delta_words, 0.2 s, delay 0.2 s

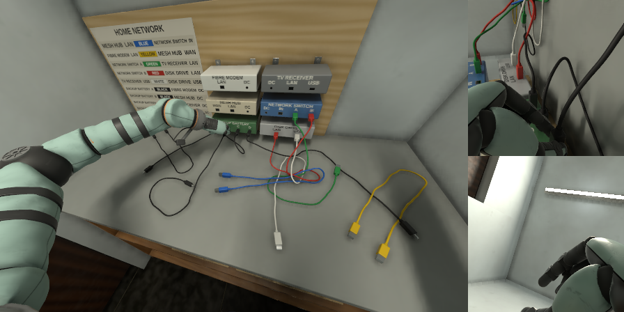R 134 -249 197, -52 -36 77, -30 -77 -56, 16, tips 13 20 104, 13 60 105, 6 36 62. L -66 343 473, 19 73 66, -96 0 27, 1, tips 13 -30 104, 13 -49 105, 6 -37 53. Base. Head 17 27. Camera 414, -6 70 71, 100 9 0

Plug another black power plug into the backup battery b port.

R open 1t500501500i500500500m500501499 L right 2 away 5 tipaway 0 close 1t501489497i502510496m500500500 B500500500
